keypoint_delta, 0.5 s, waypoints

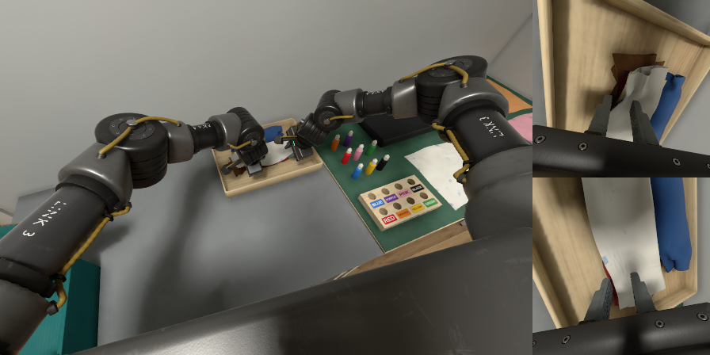R 88 626 556, -23 89 39, -33 -45 83, 28. L -57 626 498, -7 89 46, -33 -45 83, 28. Base. Head -14 55. Camera 675, 0 82 57, 100 0 0

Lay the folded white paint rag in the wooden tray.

R514445466 L513445466 B500500500
